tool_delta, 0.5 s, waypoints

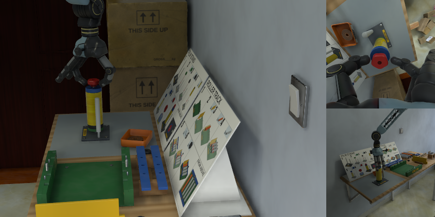R -257 535 1881, 1 100 -1, -91 1 41, 53, tips 0 -39 161, 30 125 157, 0 37 164, -30 122 159. Camera 723, 0 32 95, 100 1 0

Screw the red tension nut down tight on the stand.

R500500501500499392492t500505497i500499500m500495496r500502498
